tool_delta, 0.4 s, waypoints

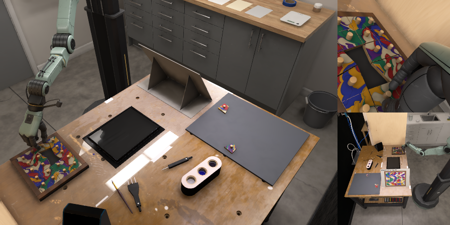R -593 984 814, 0 100 -2, -31 -2 -95, 11, tips 19 33 149, 21 74 150, 8 52 87, -13 49 77. Base. Camera 1027, 0 69 72, 100 0 0

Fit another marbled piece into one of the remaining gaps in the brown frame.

R532492452500500493506t500498500i499507500m500500502r500500502 B500500500
